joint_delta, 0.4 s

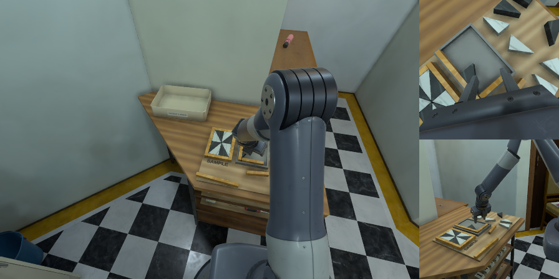R joints -16 46 94 -48 34 -97, 558 50 82, 35 -33 -88, -49 -86 12, 51. Torso joints 528. Base. Camera 18 167 750, 65 11 -76, 16 -99 0

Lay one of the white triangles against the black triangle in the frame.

R601427604727487156500 B500500500
